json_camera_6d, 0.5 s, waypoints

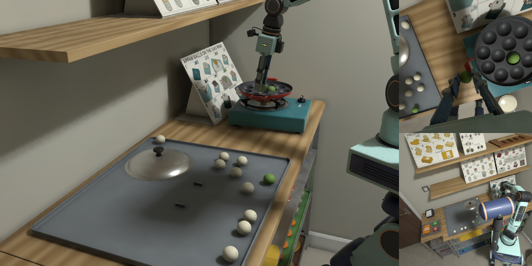R 224 -183 1431, -13 88 45, 46 -35 82, 32. Base. Camera 595, -2 -92 -39
{"arm": {"position": [0.224, -0.183, 1.431], "rotation": [-0.877, -0.315, 0.364, 0.463, -0.348, 0.815], "gripper": 0.032}, "base": [0.000, 0.000, 0.000]}

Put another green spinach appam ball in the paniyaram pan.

{"arm": {"position": [0.240, -0.226, 1.550], "rotation": [-0.792, -0.374, 0.482, 0.599, -0.323, 0.733], "gripper": 0.032}, "base": [0.000, 0.000, 0.000]}
